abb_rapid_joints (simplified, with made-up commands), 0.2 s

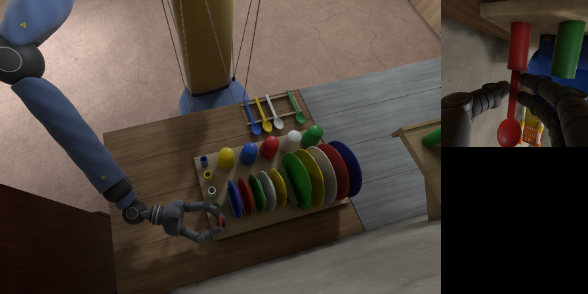R joints 60 50 -106 68 30 43 -14, 902 -287 105, 44 89 -10, -90 44 -3, 9, tips 0 -17 177, 15 16 178, -15 14 178. Torso joints 854. Base. Camera 983 -315 927, -37 14 -92, 33 94 1
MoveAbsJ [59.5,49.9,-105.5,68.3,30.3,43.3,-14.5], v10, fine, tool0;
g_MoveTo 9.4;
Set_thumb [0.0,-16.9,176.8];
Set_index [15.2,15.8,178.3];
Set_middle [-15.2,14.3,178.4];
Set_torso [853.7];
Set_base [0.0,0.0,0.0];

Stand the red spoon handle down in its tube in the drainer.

g_MoveTo 13.2;
Set_thumb [0.0,-19.4,176.8];
Set_index [15.2,18.3,178.3];
Set_middle [-15.2,16.8,178.4];
